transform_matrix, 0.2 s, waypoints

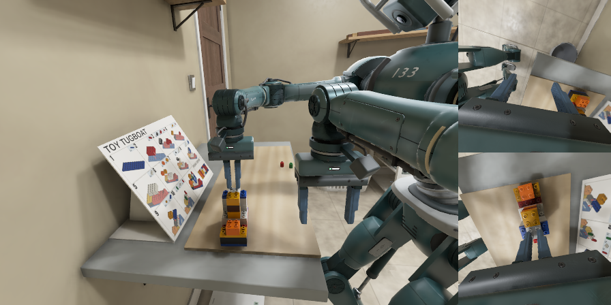R 486 32 131, 1 0 -100, 100 -2 1, 12. L 302 193 137, 0 1 -100, 100 -2 0, 72. Base. Camera 437 571 401, 9 -94 -32, -99 -7 -7
right matrix: 0.021 1.000 0.008 0.486 1.000 -0.021 0.001 0.032 0.001 0.008 -1.000 0.131; gripper: 0.012
left matrix: 0.025 1.000 0.000 0.302 1.000 -0.025 0.008 0.193 0.008 0.000 -1.000 0.137; gripper: 0.072
base: 0.000 0.000 0.000

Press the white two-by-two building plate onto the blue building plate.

right matrix: 0.021 1.000 0.007 0.486 1.000 -0.021 0.001 0.032 0.001 0.007 -1.000 0.129
